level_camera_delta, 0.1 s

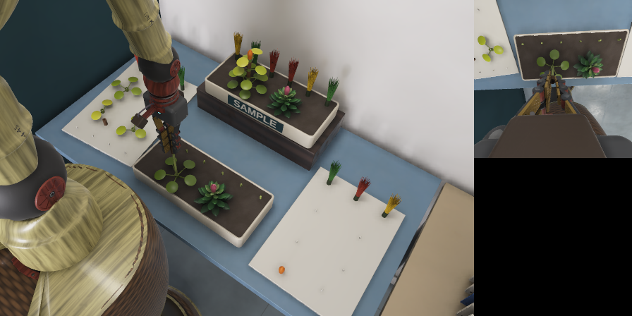R -138 847 634, 0 100 0, 81 0 -58, 9. Base. Camera 1053, 3 82 58, 100 -3 0

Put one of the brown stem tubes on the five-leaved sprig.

R500504500500500500491
